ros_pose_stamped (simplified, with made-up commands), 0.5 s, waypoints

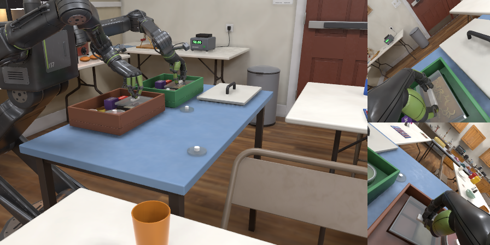R 404 13 86, 12 -2 -99, 97 -21 12, 0, tips 15 41 123, 22 50 123, 6 56 126, -10 43 56, -22 42 51. L 493 345 74, 5 4 -100, -20 -98 -5, 38, tips 15 -19 124, 25 -72 126, 7 -73 125, -10 -43 56, -22 -41 51. Base. Camera 888 -1142 417, -23 91 -34, 97 24 -1
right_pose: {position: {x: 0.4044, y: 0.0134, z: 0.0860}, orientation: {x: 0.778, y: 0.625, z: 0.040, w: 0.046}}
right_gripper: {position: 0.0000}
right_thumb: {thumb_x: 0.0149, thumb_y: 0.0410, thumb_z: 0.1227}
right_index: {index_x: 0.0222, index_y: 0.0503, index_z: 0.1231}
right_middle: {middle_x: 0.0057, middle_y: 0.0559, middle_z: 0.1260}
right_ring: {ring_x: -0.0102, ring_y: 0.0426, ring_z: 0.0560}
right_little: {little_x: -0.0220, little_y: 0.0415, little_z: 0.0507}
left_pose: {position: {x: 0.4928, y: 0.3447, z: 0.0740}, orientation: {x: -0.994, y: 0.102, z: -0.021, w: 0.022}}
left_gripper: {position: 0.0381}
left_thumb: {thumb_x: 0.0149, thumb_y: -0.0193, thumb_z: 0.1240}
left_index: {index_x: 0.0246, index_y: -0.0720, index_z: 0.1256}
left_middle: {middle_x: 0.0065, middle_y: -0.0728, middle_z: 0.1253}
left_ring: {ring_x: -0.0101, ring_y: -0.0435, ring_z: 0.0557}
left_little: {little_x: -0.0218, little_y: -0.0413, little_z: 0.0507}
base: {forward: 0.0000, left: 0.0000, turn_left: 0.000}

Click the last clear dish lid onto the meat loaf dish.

right_pose: {position: {x: 0.4024, y: 0.0118, z: 0.0831}, orientation: {x: 0.780, y: 0.620, z: 0.060, w: 0.064}}
right_thumb: {thumb_x: 0.0170, thumb_y: 0.0539, thumb_z: 0.1177}
right_index: {index_x: 0.0217, index_y: 0.0474, index_z: 0.1217}
right_middle: {middle_x: 0.0052, middle_y: 0.0461, middle_z: 0.1208}
right_ring: {ring_x: -0.0105, ring_y: 0.0425, ring_z: 0.0561}
right_little: {little_x: -0.0214, little_y: 0.0415, little_z: 0.0511}
left_pose: {position: {x: 0.4929, y: 0.3452, z: 0.0726}, orientation: {x: -0.994, y: 0.102, z: -0.020, w: 0.022}}
left_gripper: {position: 0.0236}
left_thumb: {thumb_x: 0.0166, thumb_y: -0.0394, thumb_z: 0.1194}
left_index: {index_x: 0.0222, index_y: -0.0623, index_z: 0.1231}
left_middle: {middle_x: 0.0062, middle_y: -0.0631, middle_z: 0.1228}
left_ring: {ring_x: -0.0104, ring_y: -0.0429, ring_z: 0.0558}
left_little: {little_x: -0.0213, little_y: -0.0409, little_z: 0.0516}
base: {forward: 0.0001, left: 0.0000, turn_left: 0.000}
